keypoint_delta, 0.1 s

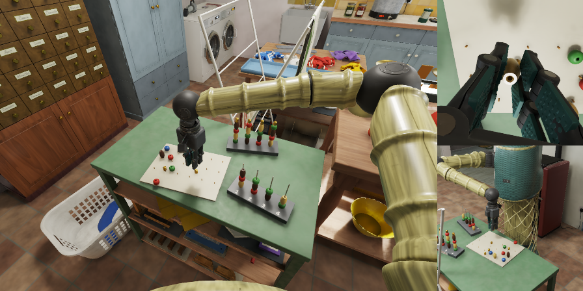R -89 558 527, 0 100 1, -84 0 54, 16. Base. Head 0 43. Camera 680, 0 68 74, 100 0 0

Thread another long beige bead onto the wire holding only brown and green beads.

R543471486497500501504501496 B500500500
